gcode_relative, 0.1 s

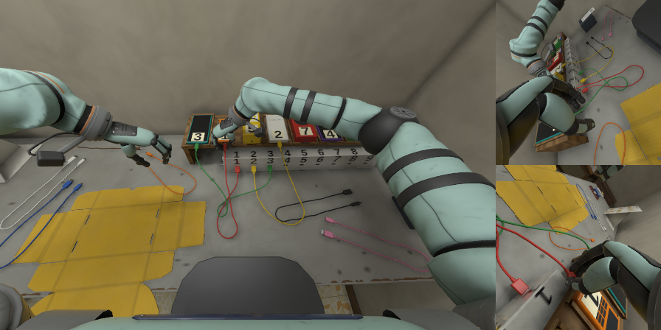R 495 76 127, 10 1 -100, -15 99 0, 8, tips 14 30 104, 20 51 105, 6 50 105. L 366 224 217, 0 0 -100, -33 94 0, 29, tips 13 -19 104, 19 -60 105, 5 -60 106. Base. Head 0 48. Camera 123 2 534, 59 0 -81, 0 -100 0

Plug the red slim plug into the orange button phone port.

T1 G91 G1 X0.7 Y-0.5 Z-0.1 A0.0 B0.0 C0.0 S0.0
T1 M100 (thumb) -1.0 0.1 0.0
